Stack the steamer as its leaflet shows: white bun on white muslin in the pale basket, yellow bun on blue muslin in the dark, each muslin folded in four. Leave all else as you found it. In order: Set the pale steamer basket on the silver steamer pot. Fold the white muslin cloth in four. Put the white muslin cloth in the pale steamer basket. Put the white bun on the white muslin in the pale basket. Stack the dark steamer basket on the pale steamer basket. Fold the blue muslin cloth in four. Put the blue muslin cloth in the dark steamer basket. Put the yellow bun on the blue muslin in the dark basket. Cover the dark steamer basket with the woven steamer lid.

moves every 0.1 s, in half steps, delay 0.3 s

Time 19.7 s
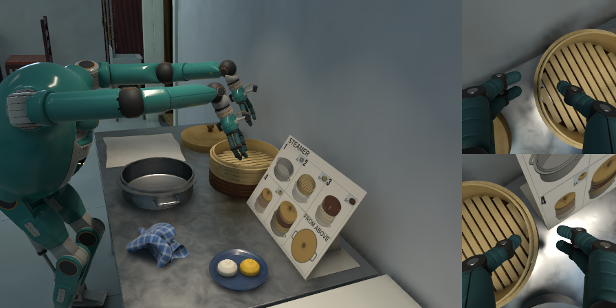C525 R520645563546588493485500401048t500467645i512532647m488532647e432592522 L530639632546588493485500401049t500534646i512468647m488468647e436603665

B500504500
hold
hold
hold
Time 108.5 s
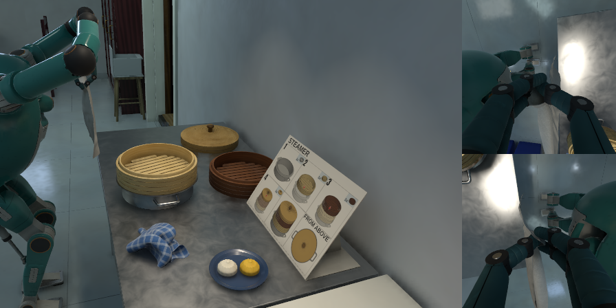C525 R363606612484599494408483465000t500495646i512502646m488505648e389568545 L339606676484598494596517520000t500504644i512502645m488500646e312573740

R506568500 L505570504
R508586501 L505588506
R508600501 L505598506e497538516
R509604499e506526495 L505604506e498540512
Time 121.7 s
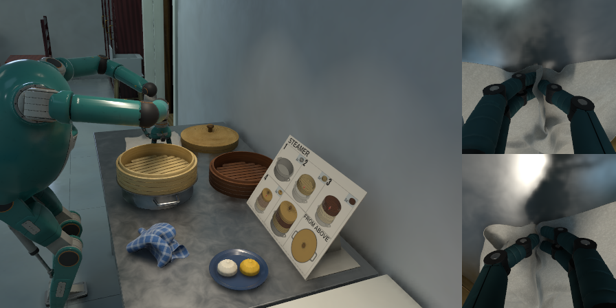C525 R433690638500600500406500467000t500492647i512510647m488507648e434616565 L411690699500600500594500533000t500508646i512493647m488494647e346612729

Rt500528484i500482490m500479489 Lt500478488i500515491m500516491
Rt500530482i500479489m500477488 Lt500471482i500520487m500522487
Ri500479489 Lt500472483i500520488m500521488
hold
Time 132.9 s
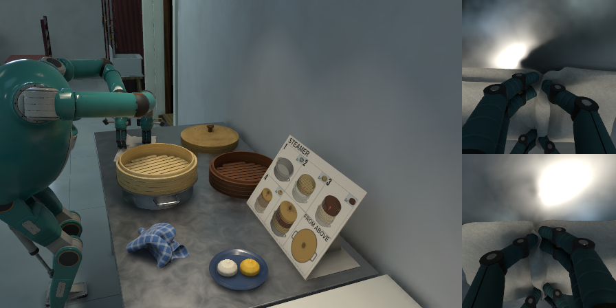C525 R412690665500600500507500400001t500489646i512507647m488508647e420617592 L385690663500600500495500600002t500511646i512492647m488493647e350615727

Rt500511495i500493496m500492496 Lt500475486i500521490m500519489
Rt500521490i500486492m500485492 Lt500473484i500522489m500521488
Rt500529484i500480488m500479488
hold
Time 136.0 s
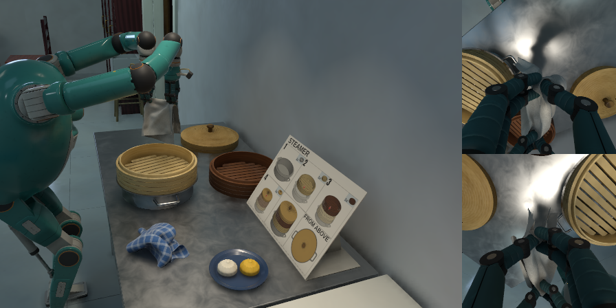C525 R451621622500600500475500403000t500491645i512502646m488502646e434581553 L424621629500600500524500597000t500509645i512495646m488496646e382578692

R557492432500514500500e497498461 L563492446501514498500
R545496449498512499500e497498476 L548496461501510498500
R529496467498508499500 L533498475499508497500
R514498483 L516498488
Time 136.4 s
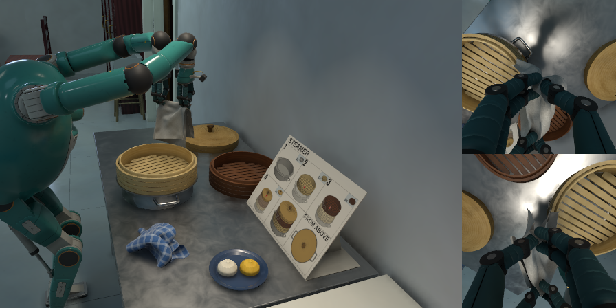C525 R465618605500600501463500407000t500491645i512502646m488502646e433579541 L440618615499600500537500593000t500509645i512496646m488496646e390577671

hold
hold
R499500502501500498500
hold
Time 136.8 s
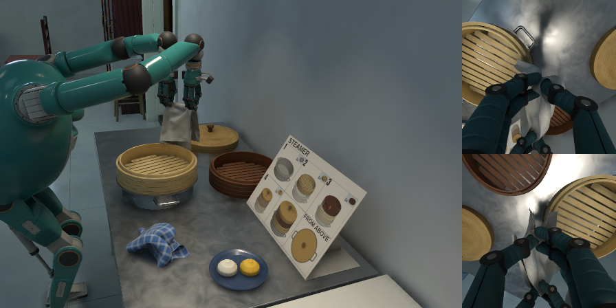C525 R471618599500600500459500409000t500491645i512502646m488502646e433579537 L446618610500600500541500591000t500509645i512496646m488496646e392578659

hold
hold
hold
hold
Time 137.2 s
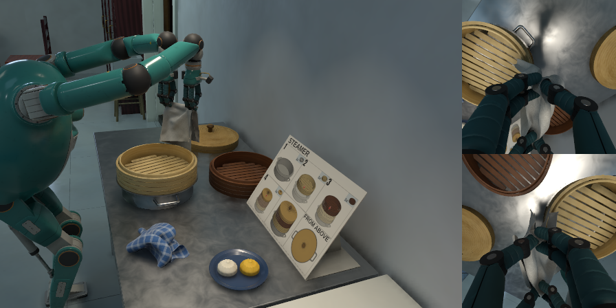C525 R471618599500600500459500409000t500491645i512502646m488502646e433579537 L446618610500600500541500591000t500509645i512496646m488496646e392578659

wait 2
R501504498 L500502500
R498518493 L498516493
R494534486 L494534486
R488544473499500502500 L488546473
R482546463497500501500 L482548463497500501500
R477542453497500501500 L478544451495500503500
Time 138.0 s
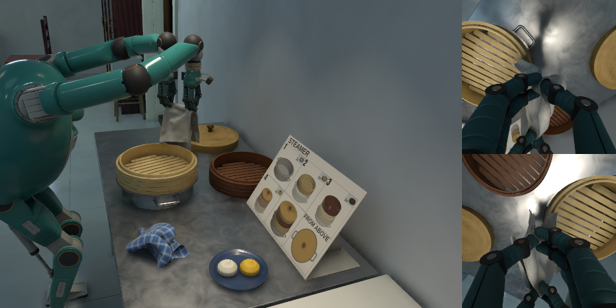C525 R471619598500600500459500409000t500491645i512502646m488502646e433579536 L446619610500600500541500591000t500509645i512496646m488496646e392578660

R475538446495500503500 L474536443495500503500
R473534439494500505500 L473534439495500503500
R472532437494500505500 L473532439495500503500
R471532438495500503500 L471532438493500502500
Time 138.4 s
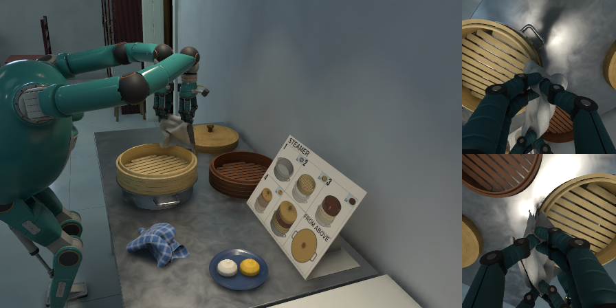C525 R468628592500600499459499409000t500491645i512502646m488502646e433583526 L443628604500600499541501591000t500509645i512496646m488496646e394583659

R473532439493500502500 L471532438493500502500
R474534442492500504500 L474532442492500504500
R475536446494500505500 L475536446492500504500
R477538453495500503500 L478538451493500502500
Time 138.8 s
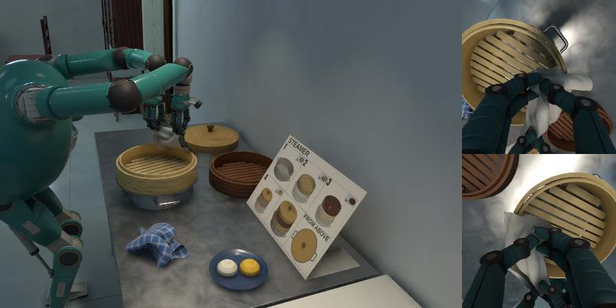C525 R461637577498600495459494409000t500491645i512502646m488502646e429586513 L436637588498600494541506591000t500509645i512496646m488496646e395587653

R480538456495500503500 L480538456495500503500
R483538461494500505500 L481538460495500503500
R484540464492500504500 L484540464493500502500
R484540465493500502500 L486540466493500502500
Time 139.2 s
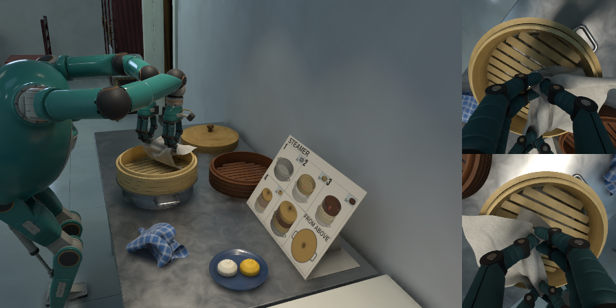C525 R455645565496599490459489409000t500491645i512502646m488502646e424588503 L431645576495599489541512591000t500509645i512496646m488496646e395592647

R486540466495500503500 L486540466495500503500
R486540466495500503500 L485538468495500503500
R485540468495500503500e489500482 L485538468496500501500
R488534473 L486534470496500501500
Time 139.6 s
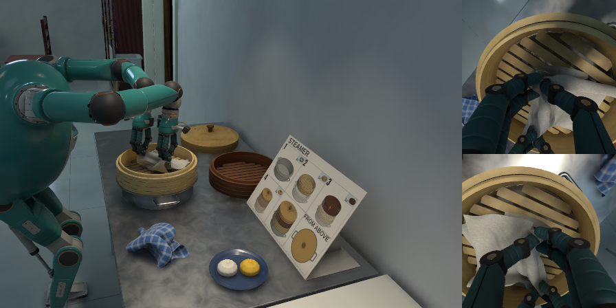C525 R451653556493599485460484410000t500491645i512502646m488502645e421590498 L427653568493599485540516590000t500509645i512495646m488496646e395598642

R490526478497500501500 L488526477496500501500
R494516486 L493516487
Rm500482490
R500500500
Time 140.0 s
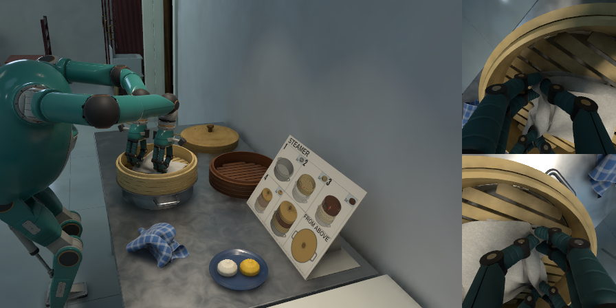C525 R448662549492598482460481411000t500491645i512502646m488502645e419591494 L424662561492598482540520590000t500509645i512495646m488496646e395603638

hold
Ri500482490m500483490 Lt500475486m500519490
Rt500516491i500490494m500491494 Lt500484491i500511494m500511494
Rt500500498i500506499m500507499 Lt500500498i500495499m500495499
Rt500488501i500518501m500518501 Lt500512501i500485501m500485501
Rt500486502i500519502m500519502 Lt500514501i500483501m500483501
Rt500487502i500516502m500516502 Lt500513501i500486501m500486501
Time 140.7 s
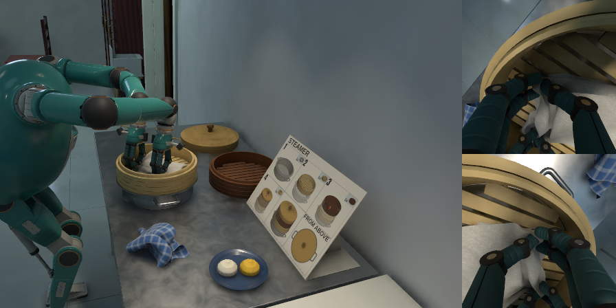C525 R448664547491598482460480411000t500491645i512502646m488502645e418591493 L423663559492598481540521589000t500509645i512495646m488496646e395604637

Rt500495500i500507500m500507500 Lt500506500i500494500m500494500
Ri500501500m500502500 Lt500501500
hold
Rm500499500
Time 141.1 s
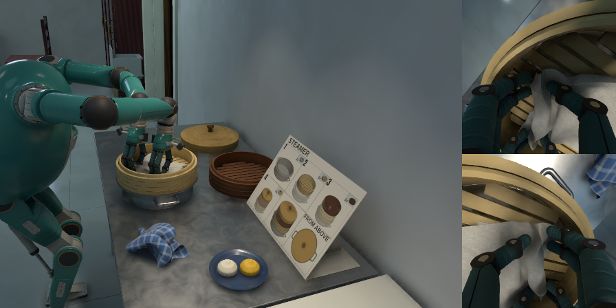C525 R448664547491598482460480411024t500479646i512520647m488520647e418591493 L423664559492598481540521589024t500521645i512480646m488480647e395604637

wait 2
R500478500t500494500i500506500m500506500 L500478500
R500454500t500485500i500515500m500515500 L500454500
R500426500t500478500i500522500m500522500 L500426500500502500500
R502412492500496500500 L499414502500506500500
R523438453504488499500t500490500 L498436512501510498500
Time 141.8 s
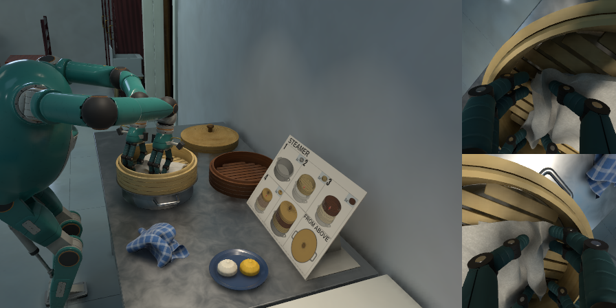C525 R448662547491598482460480411028t500477645i512522647m488522646e418591493 L423662559492598481540521589027t500522645i512478646m488479647e395603637

R545476409508482501500 L495470523503510497500
R554494387508480501500 L493490529503510497500
R558498384509478499500 L494496532501510498500
R557502386509478499500 L493496536501512498500
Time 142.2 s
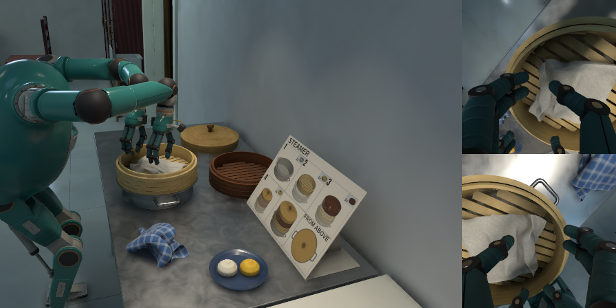C525 R450646543493598483464481409070t500456645i512542647m488543647e414586490 L423646560492598481544520588027t500522645i512478646m488479647e394594638

R554504389509478499500 L491490543503514497500
R548514400507480498500 L485476569504522495500
R542526415506482495500 L478464596506532495500
R534532433503484497500 L475458612506536494500
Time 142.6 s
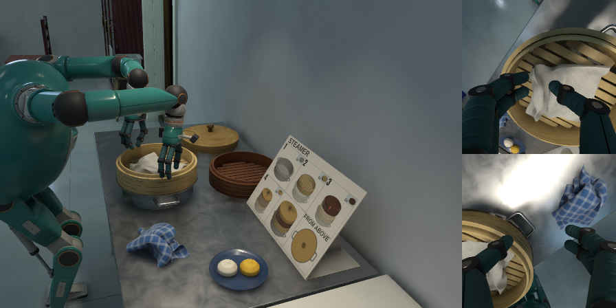C525 R463646519495599489479488403072t500455645i512544647m488544646e404585482 L421644567493598483551518584027t500522645i512478646m488479647e395593646

R527534448503488497500 L473454613506536494500
R523534453503490497500 L473454613508536494500
R524534451503488497500e509506505 L475454614508538494500
R524534451505488497500e515508507 L475452614508538496500
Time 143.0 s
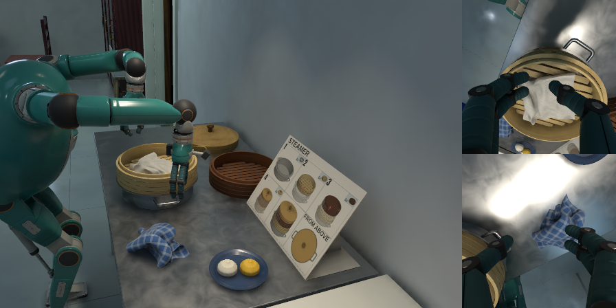C525 R472651499497600494492494401072t500455645i512544647m488544646e403587480 L417637587495599488569512571027t500522645i512478646m488479647e394589664

R525532453503490497500e516510509 L475454614508538496500
R520532456503490499500e516516509 L476458602508534496500e454472573
R518526464503492499500 L479466588509528499500e456472560
R513518471501494498500 L486472565507522498500e463476543
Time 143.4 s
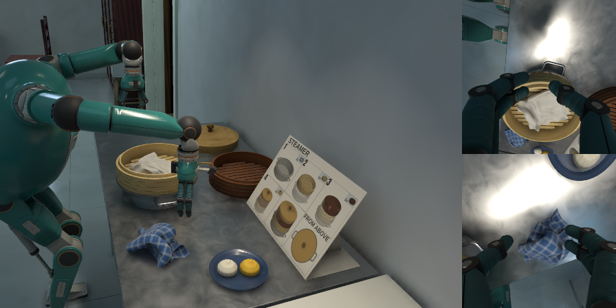C525 R478658489499600498500498400072t500455645i512544647m488544646e405589481 L411627612498600494587505550027t500522645i512478646m488479647e388584685

R510514482501496498500 L491482543504514499500e472480529
R505508491 L495492522502506501500e485488514
hold
R500500500 L500500500
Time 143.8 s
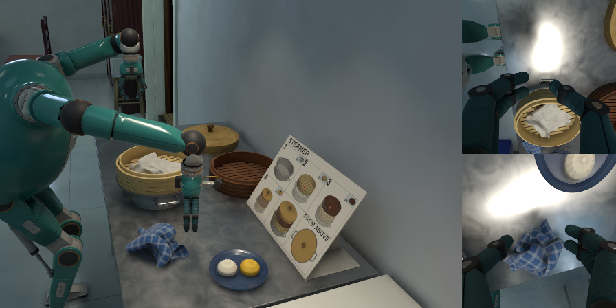C525 R482664481500600500507500400072t500455645i512544647m488544646e408592483 L406619631500600499595500530027t500522645i512478646m488479647e378579699

hold
hold
B502496500
B506490500
B510482500
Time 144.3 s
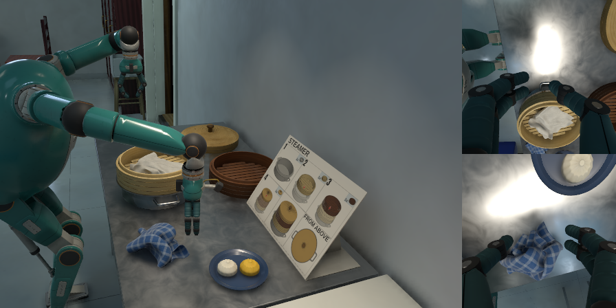C525 R483665480500600500507500400072t500455645i512544647m488544646e409592484 L406618634500600500596500527027t500522645i512478646m488479647e376577701

B513476501
B515471501
B517469501
B517468501
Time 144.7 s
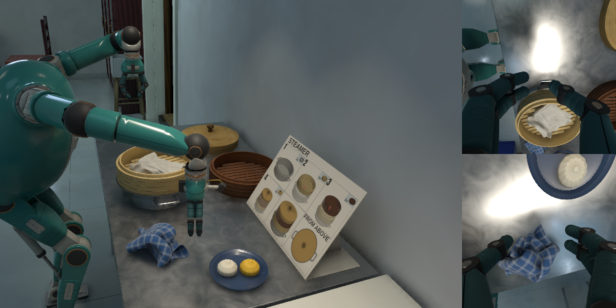C525 R486664477500600500507500400072t500455645i512544647m488544646e412592481 L409618631500600500596500527027t500522645i512478646m488479647e380577698

B517469501
B515472500
B513477500
B510482500
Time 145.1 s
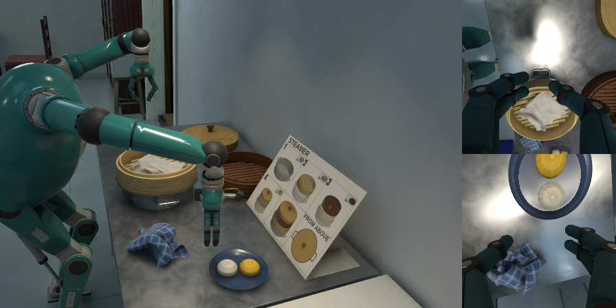C525 R498665467500600500507500400072t500455645i512544647m488544646e424592471 L421618621500600500596500528027t500522645i512478646m488479647e391577688

B506489501
hold
hold
hold
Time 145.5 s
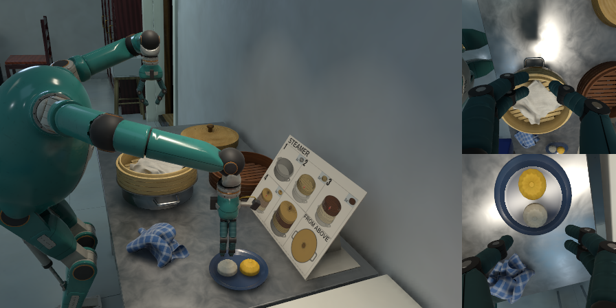C525 R507665460500600500508500400072t500455645i512544647m488544646e434592463 L429618613500600500596500528027t500522645i512478646m488479647e400577680

hold
hold
hold
hold
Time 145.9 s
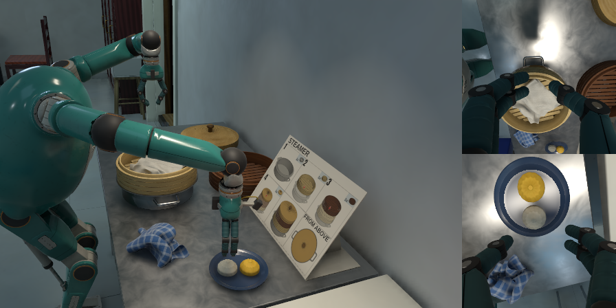C525 R508665459500600500508500400072t500455645i512544647m488544646e435592462 L430618613500600500596500528027t500522645i512478646m488479647e401577679

R497498503t500501500i500499500m500499500 Lt500502500i500499500m500499500
R489494515500502500500t500509500i500491500m500491500 L500504494500496500500t500505500i500495500m500495500
R479486533500506500500t500512500i500488500m500488500 L498508485500494500500
R465476556497510501500t500512500i500488500m500488500 L496512478499490502500
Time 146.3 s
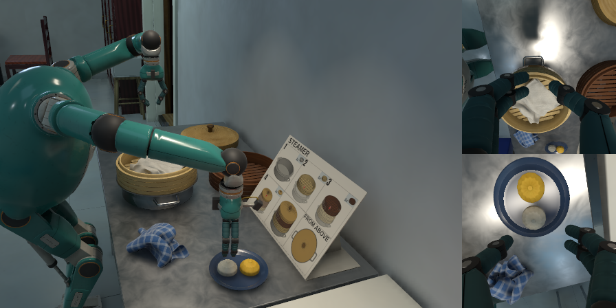C525 R508665459500600500508500400072t500455645i512544647m488544646e435592462 L431618613500600500596500528027t500522645i512478646m488479647e401577679

R453468575497512501500i500493500m500493500 L496514472497486501500
R445464588497514501500t500507499i500494499m500494499 L496518467498484499500
R441462595499516502500t500503500i500496500m500497500 L495520463498482499500
R439458600499516502500t500506499i500495499m500495499 L496520461497482501500
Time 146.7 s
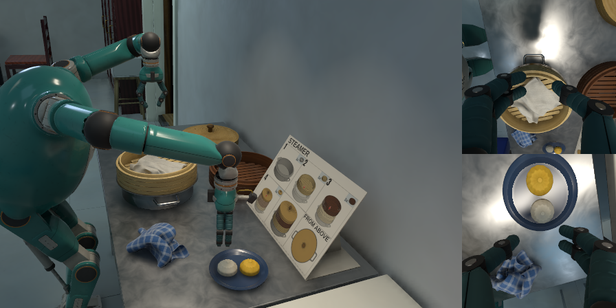C525 R504662466500600499503499400051t500465645i512534647m488534647e430589460 L430620610499600500595501532035t500527645i512474646m488474647e402577677

R436460602497516501500t500516496i500487497m500488498 L495520463497482501500
R436462602497516503500t500503500i500497500m500498500 L495520463497480501500
R436468602499516504500t500496501i500502501m500501501 L495520463497480501500
R436478603499516502500 L496522461497482501500
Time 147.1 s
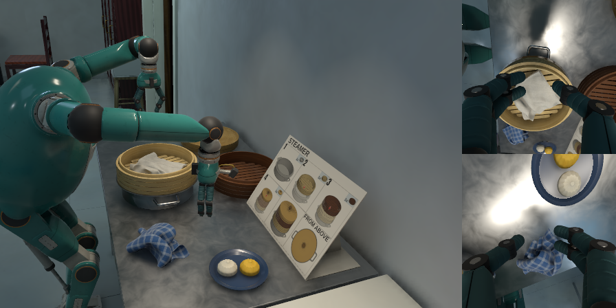C525 R490653486499600497492497400039t500472645i512528647m488528646e424584456 L429624602499600498590502544036t500527645i512474646m488474647e406578673

R435488605499516502500 L494522458497482501500
R435496607497516503500e543500530 L494522458497480501500
R433500607497516503500 L496522461497480501500
R433498607497516501500 L496520461497480501500
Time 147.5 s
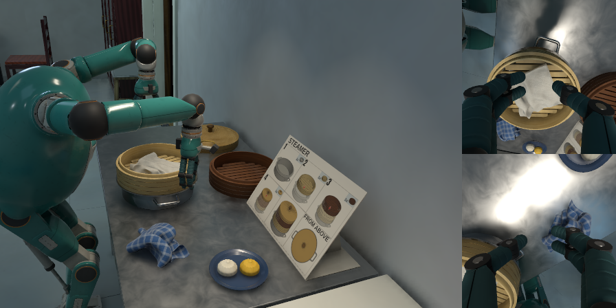C525 R476646509499600494480494402034t500474645i512525646m488525646e425583458 L428629593498600497582503557036t500527645i512474646m488474647e409579667

R433500605499516502500 L494522458497480503500
R436500603499516502500 L493526450497476503500
R441502595497516501500 L493532441497470503500
R462500559 L493538431497466503500
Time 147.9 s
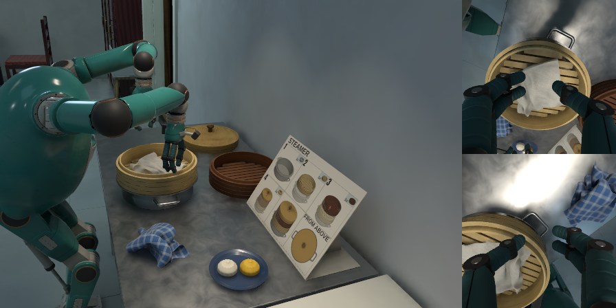C525 R461646532497600491469491405037t500472645i512526647m488526646e436584466 L427633584498600495572505569036t500527645i512474646m488474647e412580660

R485500520 L490540426497466503500
L492530439499472504500
L494520458499480504500
L498512480497490501500
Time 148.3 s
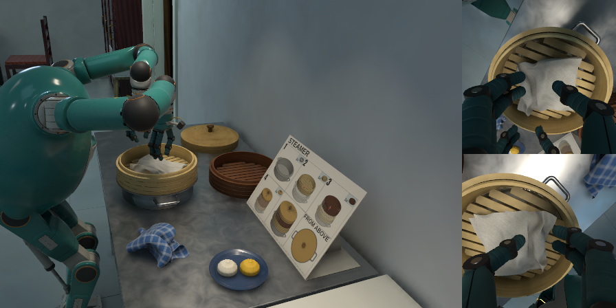C525 R449646550496599490460489409037t500472645i512526647m488526646e449586481 L426641571496600492555508583036t500527645i512474646m488474647e416582650

hold
R500500500500502500500
hold
hold
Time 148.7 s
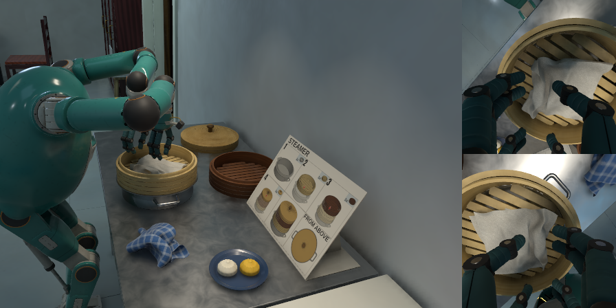C525 R448646550496599490460490409037t500472645i512526647m488526646e449586481 L424646561495599491541510591036t500527645i512474646m488474647e418584641

R497520497 L500516500
R493540496t500504499i500496499m500497499e498506493 L500536500t500496499i500503499m500503499
R492550493502500501500t500502500i500499500m500499500 L501550498503500499500t500499500i500502500m500501500
R492554493503500499500t500505499i500495499m500496499 L501552498t500495499i500504499m500504499
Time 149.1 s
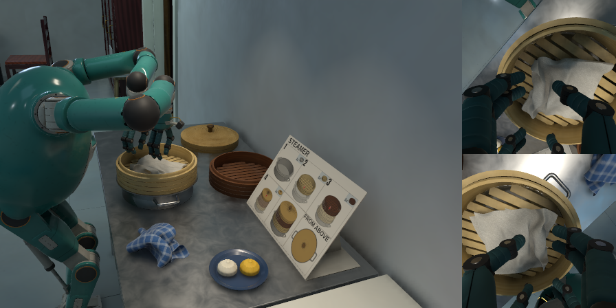C525 R448646550496599490459490409037t500472645i512526647m488526646e449586481 L424646561496599491541510591036t500527645i512474646m488474647e418584641

R492552493t500499501i500500501m500501501 L499550497t500501501i500499501m500499501
R495544496t500499501m500501501 L500542500i500499501m500500501
R498536499 L500534500i500499501
R500528500i500501500 L500528500
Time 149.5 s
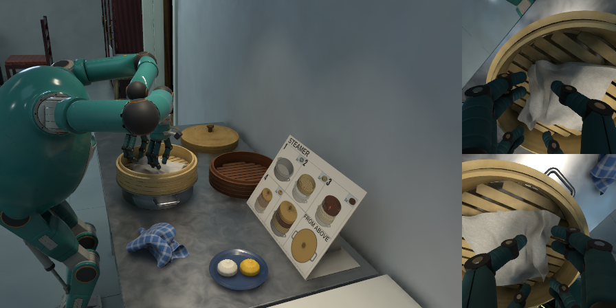C525 R447656549496600491459491409032t500475645i512524646m488524646e449589480 L424656561496600492541509591032t500525645i512476646m488475646e419589640

R502516501 L500516500
L500506500
R500500500
hold
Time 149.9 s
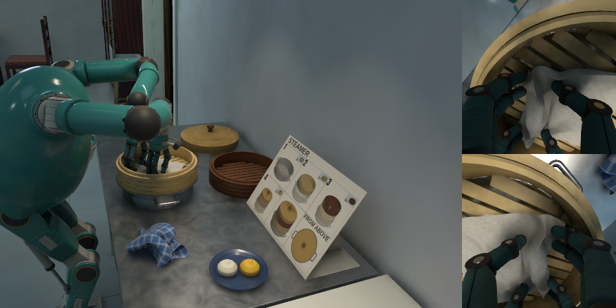C525 R446664549496600492459491409034t500474646i512524647m488525647e450592480 L425664561496600492541509591034t500526646i512475647m488475647e420593639

Rt500502500i500498500m500498500 Lt500498500i500502500m500503500
R500502500t500505500i500494500m500494500 Lt500495500i500505500m500506500
Rt500505500 L500502500t500494500i500505500
R500502500t500505500i500494500m500494500 L500504500t500495500i500505500m500506500
R500502500t500505500i500494500m500494500 Lt500495500i500505500m500506500
Rt500505500i500494500m500494500 Lt500495500i500505500m500506500
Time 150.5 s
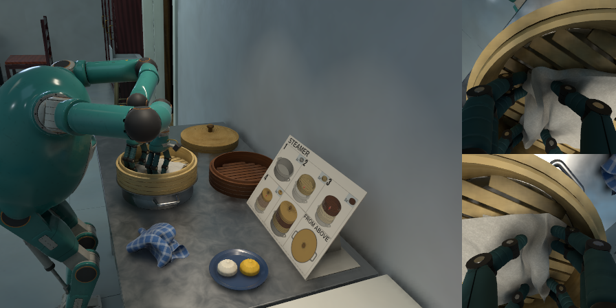C525 R446665549496600492459491409030t500476646i512523647m488523647e450593480 L424664561496600492541509591030t500524646i512477647m488478647e420594639

Rt500505500i500494500m500494500 Lt500495500i500506500m500507500
Rt500505500i500494500m500494500 Lt500494500i500506500m500507500
Rt500505500i500494500m500494500 Lt500494500i500506500m500507499
Rt500505500i500494500m500494500 Lt500494500i500506500m500507499
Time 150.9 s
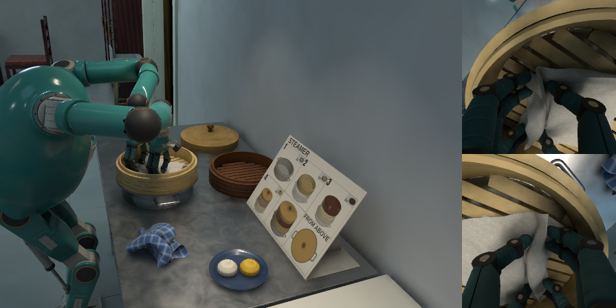C525 R446665549496600492459491409017t500482646i512516647m488516647e450593480 L425665561496600492541509591017t500518646i512483647m488484647e420594639

Rt500505500i500494500m500494500 Lt500494499i500506499m500507499
Rt500505500i500494500m500494500 Lt500494499i500507499m500507499
Rt500506499i500493499m500493499 Lt500494499i500507499m500507499
Rt500507499i500493499m500492499 Lt500499499m500507499
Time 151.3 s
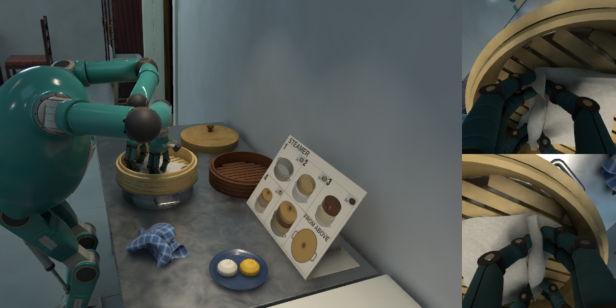C525 R446665549496600492459491409005t500488646i512509647m488510647e450593480 L424665561496600492541509591005t500512646i512488647m488491647e420594639

Rt500508497i500493497m500492497 Lt500499499i500508499m500505499
Rt500515493i500488494m500486494 Lt500494497i500506497m500506497
R501492503t500521490i500483492m500482491 L501492503502500501500t500487495i500509496m500509495
R503474505503502499500 L505474506503502499500t500481492i500513493m500514493
R504450508503504499500t500520490 L506452508503504499500t500480491i500514493m500515493
